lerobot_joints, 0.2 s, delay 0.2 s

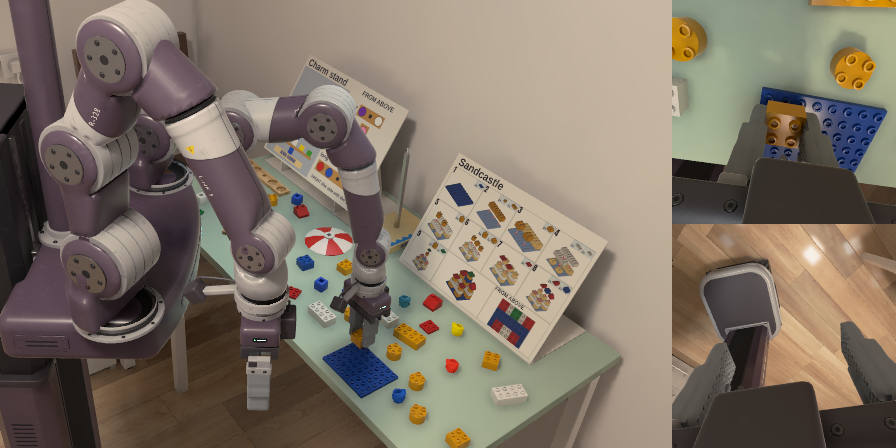R joints 24 -5 19 135 0 31 -24, 270 -283 318, -1 0 -100, 0 -100 0, 94. L joints -13 78 -13 100 0 15 48, 470 91 47, 1 0 -100, 57 -82 1, 30. Torso joints 809. Base. Camera 286 -995 1057, 8 82 -56, 100 -5 7
{"right_j1.pos": 24.0, "right_j2.pos": -4.8, "right_j3.pos": 18.8, "right_j4.pos": 134.8, "right_j5.pos": -0.4, "right_j6.pos": 31.4, "right_j7.pos": -23.8, "right_grip.pos": 100, "left_j1.pos": -13.4, "left_j2.pos": 77.7, "left_j3.pos": -13.2, "left_j4.pos": 100.3, "left_j5.pos": 0.3, "left_j6.pos": 14.8, "left_j7.pos": 47.7, "left_grip.pos": 32, "t1.pos": 808.8, "forward.pos": 0.0, "left.pos": 0.0, "turn_left.pos": 0.0}

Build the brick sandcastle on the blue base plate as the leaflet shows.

{"right_j1.pos": 24.0, "right_j2.pos": -4.8, "right_j3.pos": 18.7, "right_j4.pos": 134.8, "right_j5.pos": -0.4, "right_j6.pos": 31.4, "right_j7.pos": -23.7, "right_grip.pos": 100, "left_j1.pos": -13.1, "left_j2.pos": 77.9, "left_j3.pos": -13.1, "left_j4.pos": 100.4, "left_j5.pos": 0.4, "left_j6.pos": 14.3, "left_j7.pos": 47.4, "left_grip.pos": 0, "t1.pos": 808.8, "forward.pos": -0.1, "left.pos": 0.0, "turn_left.pos": 0.0}
